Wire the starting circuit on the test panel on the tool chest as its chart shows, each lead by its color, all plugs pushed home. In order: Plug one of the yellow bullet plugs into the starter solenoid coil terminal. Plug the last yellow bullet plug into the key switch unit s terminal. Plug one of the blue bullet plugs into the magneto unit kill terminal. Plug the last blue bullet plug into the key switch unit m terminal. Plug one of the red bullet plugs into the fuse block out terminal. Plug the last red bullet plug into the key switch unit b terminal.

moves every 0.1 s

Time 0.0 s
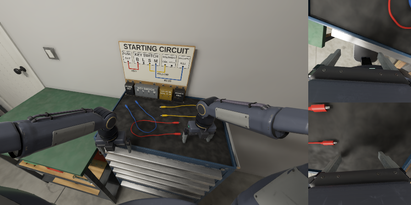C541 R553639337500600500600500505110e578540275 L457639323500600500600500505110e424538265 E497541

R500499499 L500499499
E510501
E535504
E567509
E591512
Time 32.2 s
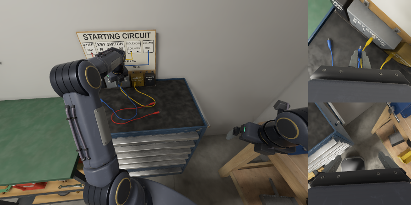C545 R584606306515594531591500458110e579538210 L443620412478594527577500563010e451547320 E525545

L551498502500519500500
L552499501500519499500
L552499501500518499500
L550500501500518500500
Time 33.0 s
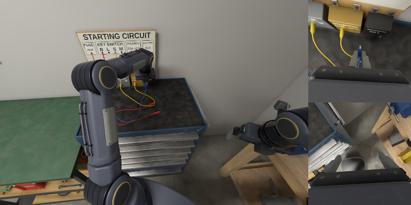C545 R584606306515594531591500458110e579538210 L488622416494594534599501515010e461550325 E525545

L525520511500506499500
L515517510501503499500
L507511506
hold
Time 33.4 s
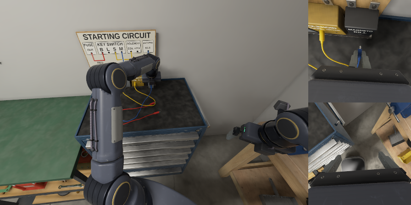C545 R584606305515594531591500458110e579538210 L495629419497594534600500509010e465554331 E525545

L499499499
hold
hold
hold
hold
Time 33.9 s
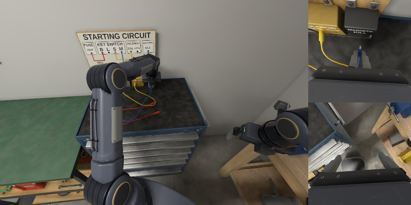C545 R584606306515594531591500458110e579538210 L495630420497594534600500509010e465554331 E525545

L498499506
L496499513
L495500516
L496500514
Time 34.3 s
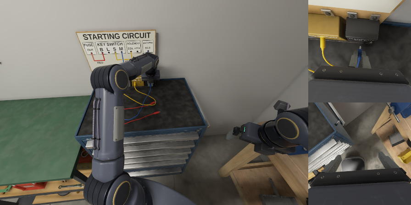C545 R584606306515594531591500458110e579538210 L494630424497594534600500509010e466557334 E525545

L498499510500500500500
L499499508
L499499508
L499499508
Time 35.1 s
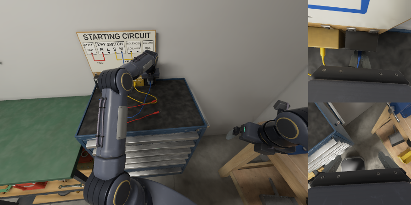C545 R584606306515594531591500458110e579538211 L493630431497595532600500509010e468563339 E525545

hold
hold
L499499501
L499499498
L500499497
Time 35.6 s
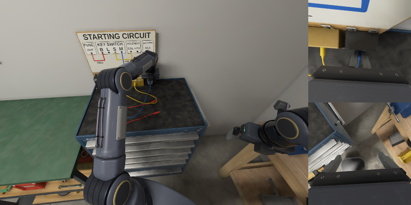C545 R584606306515594531591500458110e579538210 L493630430497594534600500509010e468562338 E525545

hold
hold
L500499498500500500518
hold
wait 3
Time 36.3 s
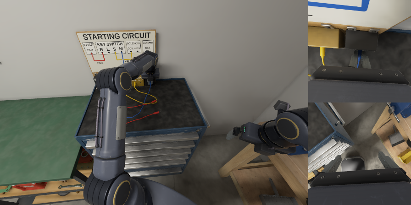C545 R584606305515594531591500458110e579538210 L493630430497594534600500509010e468561337 E525545

hold
hold
hold
L499497498
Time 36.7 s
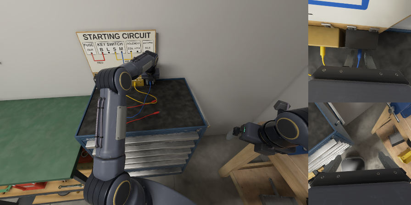C545 R584606305515594531591500458110e579538210 L493630430497594534600500509028e468561337 E525545

L498487494
L495476488500499500500
L484471481500496500500e486483484
L470472477500492500500
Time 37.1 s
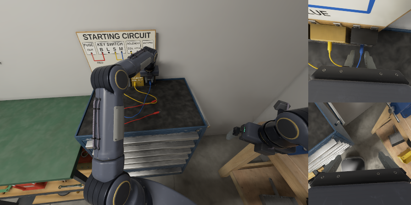C545 R584606305515594531591500458110e579538210 L491622425496594534599500511028e464556333 E525545

L457481477500488500500
L451489478500486500500
L449496479499484500500
L447497479499483500500
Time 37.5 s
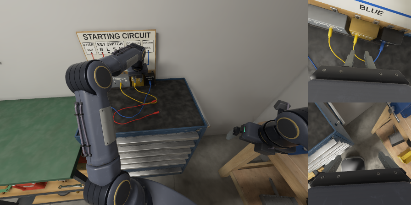C545 R584606306515594531591500458110e579538210 L471616416490594533595500530028e456548323 E525545

L447498480500482500500
L447497480500481501500
L447497480500481501500
L448498480500481500500
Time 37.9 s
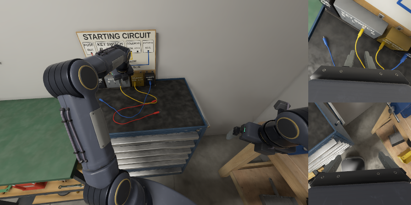C545 R584606306515594531591500458110e579538210 L452616409482594529586500552028e450544315 E525545

L447499480500482500500
L448499480500483500500
L450501480500486500500
L456504482499489500500
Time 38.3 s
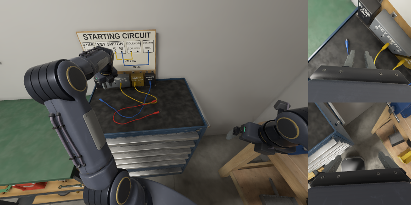C545 R584606306515594531591500458110e579538210 L428616401475594524568500573028e445543310 E525545

L463506485499492500500
L472507489500495501500
L485504493
L495501496500499500500
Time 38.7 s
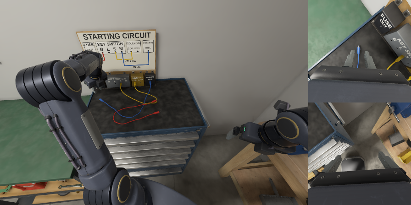C545 R584606306515594531591500458110e580538210 L416619396473594521562501578028e443543309 E525545

hold
hold
L500511499
L500524499500499500500
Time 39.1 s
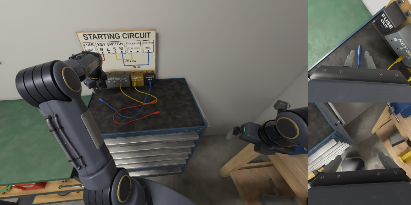C545 R584606306515594531591500458110e579538210 L416620396473594521562500579028e443543310 E525545

L499531499501498500500
L499529499501497500500
L499525498
L500522499500499500500
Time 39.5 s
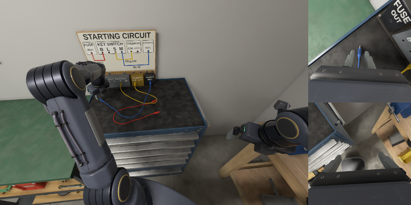C545 R584606306515594531591500458110e579538210 L415633396472594520559500581028e444545314 E525545

L500517499
L500512499
L500507498
hold
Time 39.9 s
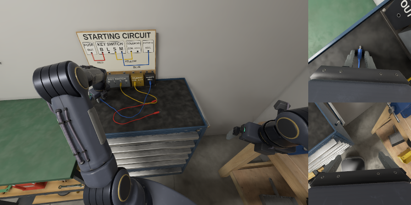C545 R584606306515594531591500458110e579538210 L415639396472594520559500581028e444546316 E525545

hold
L500500499500500500472
hold
hold
hold
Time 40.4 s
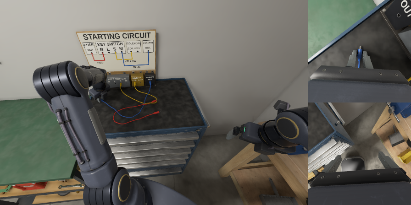C545 R584606306515594531591500458110e579538210 L415639396472594520559500581011e444546316 E525545

hold
hold
hold
hold
L503486500500502500500
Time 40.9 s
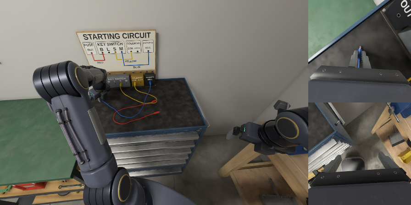C545 R584606306515594531591500458110e579538210 L415639396472594520559500581010e444546316 E525545

L507472502500505500500
L516460505500512500500
L525459509500520500500
L536467513500526500500
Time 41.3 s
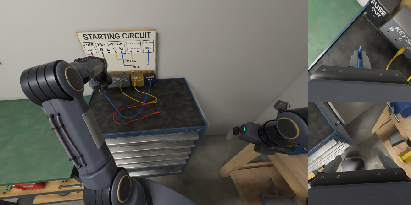C545 R584606306515594531591500458110e579538210 L423623399477594526575500566010e443543311 E525545

L546477516500530500500
L552491518500532500500
L552501520500531500500
L546511522500527500500
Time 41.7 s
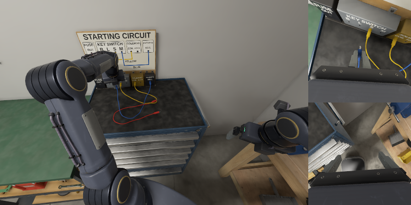C545 R584606306515594531591500458110e579538210 L444621408490594533596501527010e445544312 E525545

L539517523500522499500
L527520520500514499500
L516519516501507500500
L507511509
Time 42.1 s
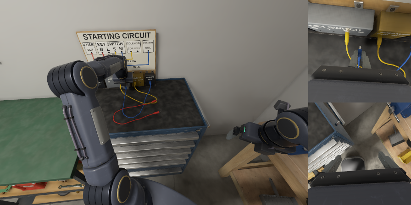C545 R584606306515594531591500458110e579538210 L454629416496594534600501509010e447549321 E525545

hold
L500499499
hold
hold
hold
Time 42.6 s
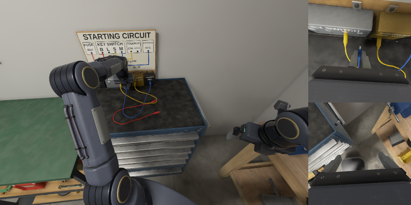C545 R584606306515594531591500458110e579538210 L455629416496594534600500509010e448549322 E525545

L497499506
L495499513
L495500515
L497500513500500499500
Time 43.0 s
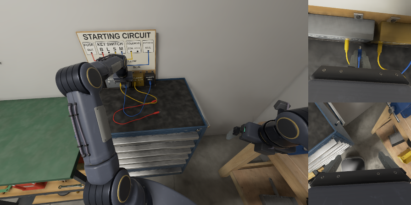C545 R584606306515594531591500458110e579538210 L453630421496594534600500509010e448552326 E525545

L498499511
L499498509
L499499507
L499499508
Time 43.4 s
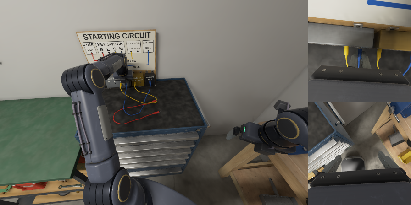C545 R584606306515594531591500458110e579538210 L453630425497594533600500509010e448555329 E525545

L498499510
L498499511
hold
hold
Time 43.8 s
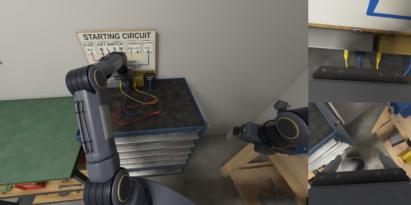C545 R584606306515594531591500458110e579538211 L452630427497595532600500509010e449557332 E525545

L499499502
L499499498
hold
L500499497
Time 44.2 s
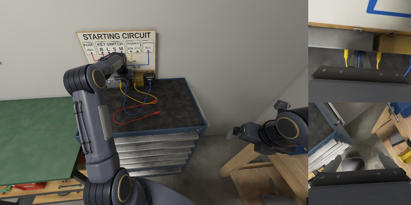C545 R584606306515594531591500458110e579538210 L452630426497594534600500509010e448556330 E525545

hold
hold
L500499498500500500518
hold
hold
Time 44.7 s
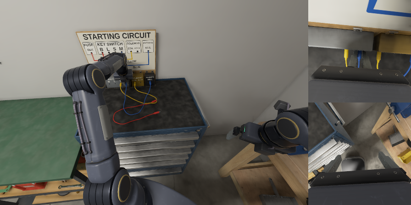C545 R584606305515594531591500458110e579538210 L452630426497594534600500509020e448556330 E525545

hold
L500497498500500500494
L501488494
L505478489
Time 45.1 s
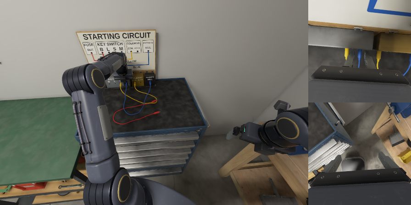C545 R584606305515594531591500458110e579538210 L453628425497594534600500509028e448555329 E525545

L515473484500498500500
L527475481498496500500
L538482480496490500500e513492493
L544491481494485499500
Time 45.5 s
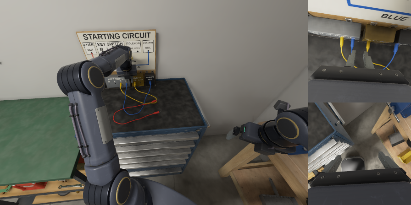C545 R584606306515594531591500458110e579538210 L462618419495595531599500516022e452550324 E525545

L548498482493480498500
L548502483492477498500
L547506484492477497500
L546509483492478496500
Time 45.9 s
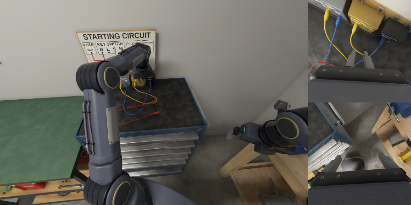C545 R584606306515594531591500458110e579538210 L483619412490598518589500546022e463551327 E525545

L541512483493480496500
L537515484495483496500
L529514487497489497500
L523512489498494498500
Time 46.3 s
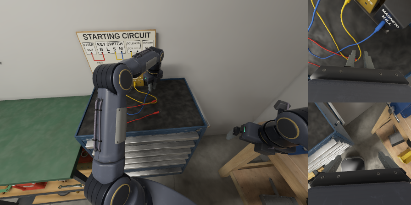C545 R584606306515594531591500458110e579538210 L497624406492599509576500565022e471554330 E525545

L512507494499497499500
hold
hold
hold
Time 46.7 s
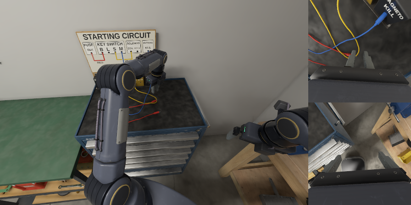C545 R584606305515594531591500458110e579538210 L502627404493599507573500568022e472554330 E525545

hold
hold
hold
L499500499
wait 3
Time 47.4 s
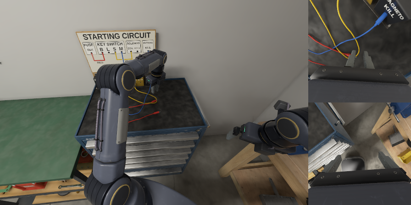C545 R584606306515594531591500458110e579538210 L501627404493599507573500568022e472554330 E525545

L499510498500495500500
L498520497500491500500
L498523497500491500500
L499520498501493500500
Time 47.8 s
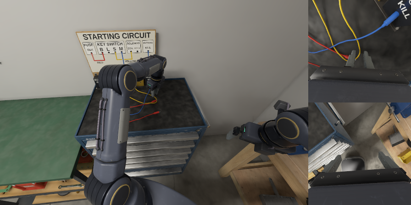C545 R584606306515594531591500458110e579538210 L501635404492599507566500575022e473555331 E525545

L499516499
L499512499
L499507499
hold
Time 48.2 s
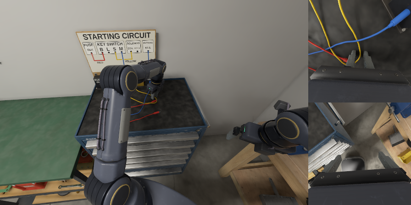C545 R584606306515594531591500458110e579538210 L501639404492599507564500577022e474556332 E525545

hold
L500500499500500500478
hold
hold
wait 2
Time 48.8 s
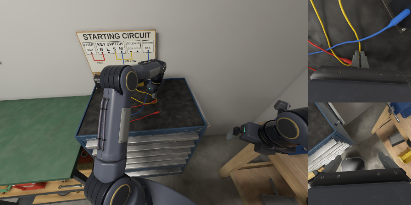C545 R584606306515594531591500458110e579538210 L501639404492599507564500577003e474556332 E525545

hold
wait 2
L504493503500497500500
L508487507500494500500
L509481512500489500500
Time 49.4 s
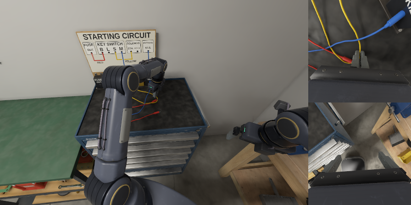C545 R584606306515594531591500458110e579538210 L502638405492599507562500578003e475557333 E525545

L507480516500486500500
L504486522500484500500
L502494528500484500500
L501506526500490500500
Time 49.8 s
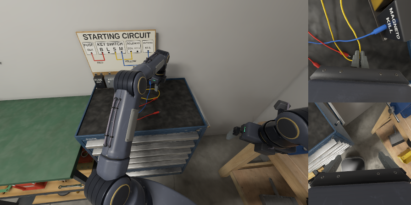C545 R584606306515594531591500458110e579538210 L504631413490599504545501589003e481566339 E525545

L500513520501496500500
L499516512
L499514506
L500509503
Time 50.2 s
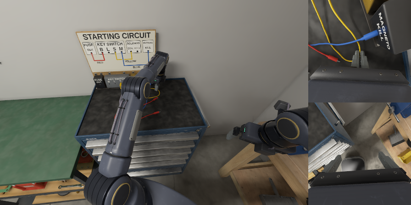C545 R584606305515594531591500458110e579538210 L505638421490599504539500592003e483575344 E525545

hold
hold
hold
L499499503503502506500
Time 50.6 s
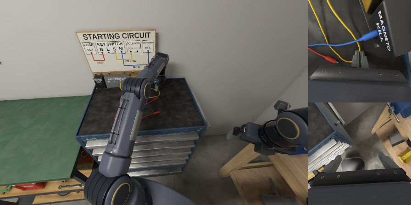C545 R584606305515594531591500458110e579538210 L505639421490599504539500592003e484575345 E525545

L498499508506504512500
L499498511507505515500
L499498510507505514519
L499499505505504509500
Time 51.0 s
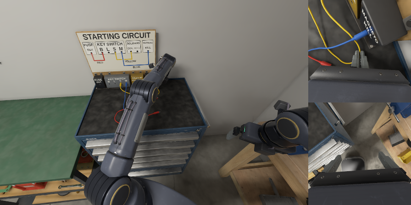C545 R584606305515594531591500458110e579538210 L504638425471595515545500589004e491579344 E525545

L499499501502502504500
hold
hold
hold
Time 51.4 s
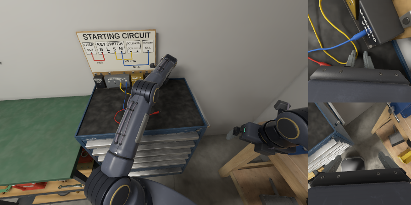C545 R584606305515594531591500458110e579538210 L504638426470594516546500589022e492579344 E525545

L499487493500500500506
L500475488500501500500
L500472487500509500500
L500478487500518500500
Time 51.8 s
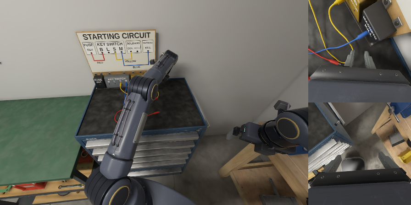C545 R584606305515594531591500458110e579538210 L504630422471594518554500584028e490571340 E525545

L499482487500527500500
L498483485500534500500
L498485485500538499500
L498486485500539499500
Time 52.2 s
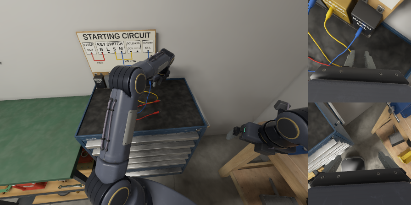C545 R584606305515594531591500458110e579538210 L504624417482594529584500554028e480556330 E525545

L498489485500539500500
L498490484500539500500
L497492483500539500500
L497494482500540500500
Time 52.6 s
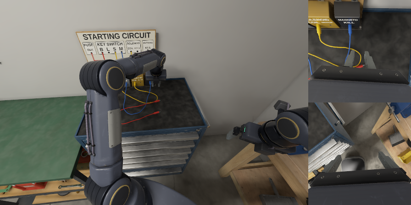C545 R584606306515594531591500458110e579538210 L503620410502594535600500494028e466548323 E525545

L498498482500539500500
L497502481499540500500
L497507481499538500500
L498511483500535500500e477504501
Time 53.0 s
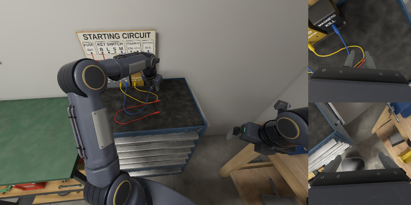C545 R584606306515594531591500458110e579538210 L502622402520594528581500441028e455546320 E525545

L498514485500528500500
L498514488500519500500
L499508492500510500500
hold
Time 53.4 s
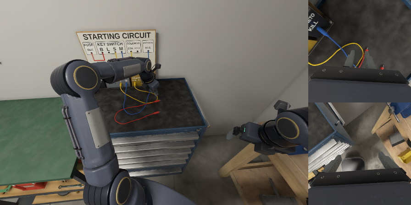C545 R584606306515594531591500458110e579538210 L502626399526594522565500424028e449548320 E525545

hold
hold
L510506497500508500487
L519513495500516500500
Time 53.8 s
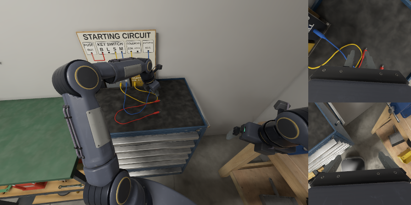C545 R584606306515594531591500458110e579538210 L504628398528594520559500419028e450548321 E525545

L521517495500519500500
L518516495500518500500
L512515496500513499500
L506514497500507500500
